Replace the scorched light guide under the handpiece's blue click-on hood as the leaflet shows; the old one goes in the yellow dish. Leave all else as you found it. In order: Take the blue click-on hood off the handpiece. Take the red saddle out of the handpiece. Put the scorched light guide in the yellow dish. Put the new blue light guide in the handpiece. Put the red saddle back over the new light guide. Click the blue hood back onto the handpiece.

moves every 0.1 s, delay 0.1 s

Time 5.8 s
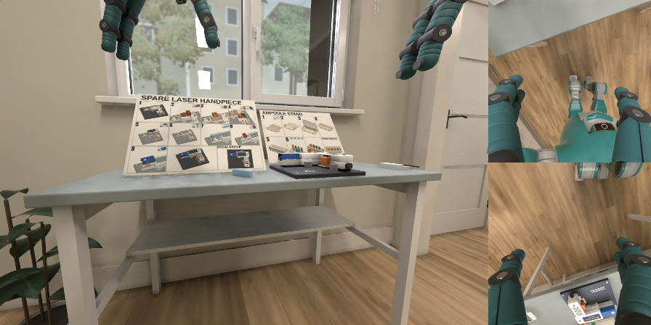C506 R563479293501600501401500514126t500425646i512574647m488574647e624456270 L470464313500600500599500487126t500575645i512426647m488426647e404442308

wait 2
B501498502
B502495505
B503492508
B503490510
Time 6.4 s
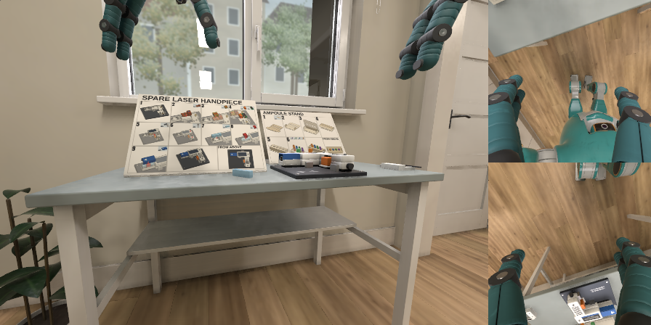C506 R563479293501600501401501514126t500425646i512574647m488574647e624456270 L470464313500600500599500487126t500575645i512426647m488426647e404442308

B504488513
B505486515
B506483517
B507481519
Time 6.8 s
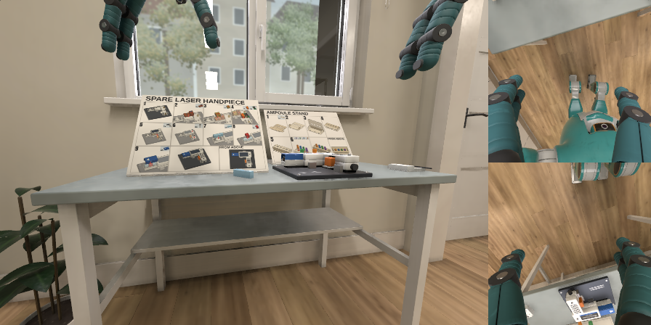C506 R563479293501600501401501514126t500425646i512574647m488574647e624456270 L470464313500600500599500487126t500575645i512426647m488426647e404442308

B508479522
B509477524
B509475525
B510474527
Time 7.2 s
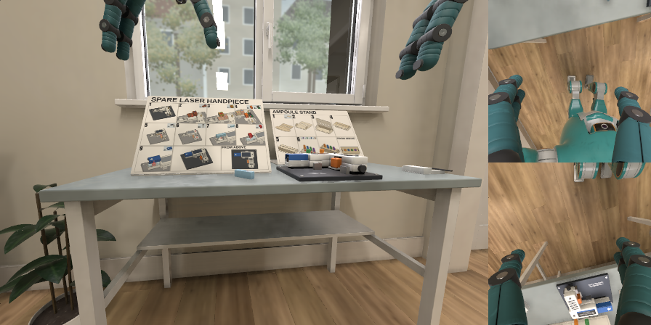C506 R563479293501600501401501514126t500425646i512574647m488574647e624456269 L470464313500600500599500487126t500575645i512426647m488426647e403442309

B511472529
B512470531
B512468533
B513467535
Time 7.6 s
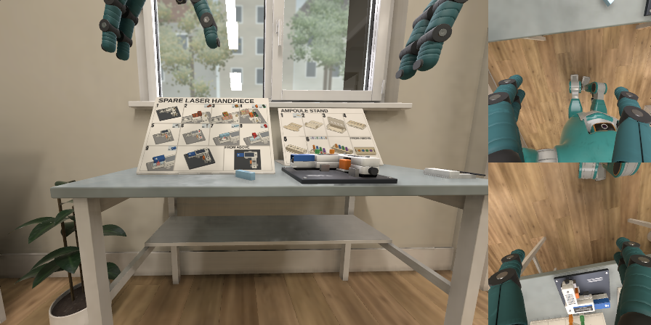C506 R563479293501600501401501514126t500425646i512574647m488574647e623456268 L470464313500600500599500487126t500575645i512426647m488426647e403442309

B513466536
B514464537
B514463537
B515462539
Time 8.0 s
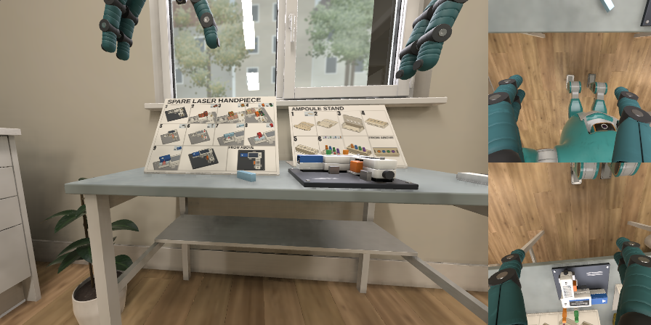C506 R563479293501600501401501514126t500425646i512574647m488574647e623456268 L470464313500600500599500487126t500575645i512426647m488426647e403442309

B515462540
B515462541
B515461541
B516460541
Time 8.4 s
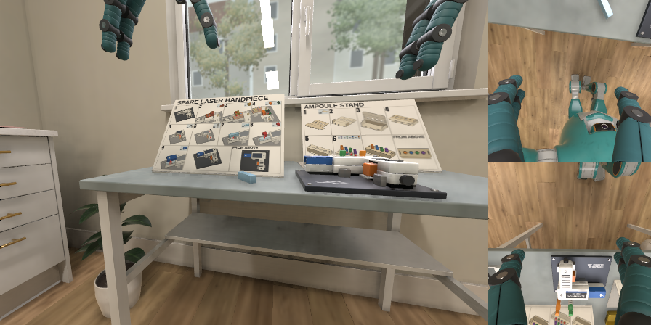C506 R563479293501600501401501514126t500425646i512574647m488574647e623456268 L470464313500600500599500487126t500575645i512426647m488426647e403442309

B516460541
B516460541
B516460541
B515460542
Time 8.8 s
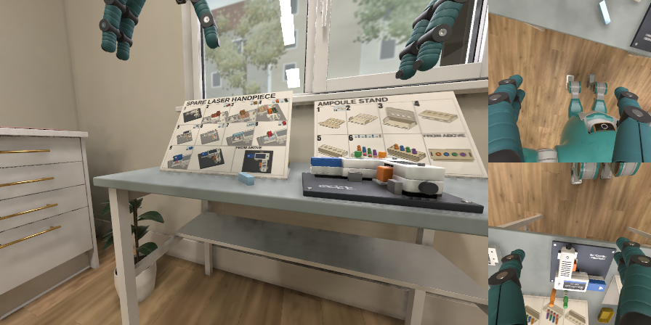C506 R563479293501600501401501514126t500425646i512574647m488574647e623456268 L470464313500600500599500487126t500575645i512426647m488426647e403442309

B515461541
B515461540
B515462539
B515463539
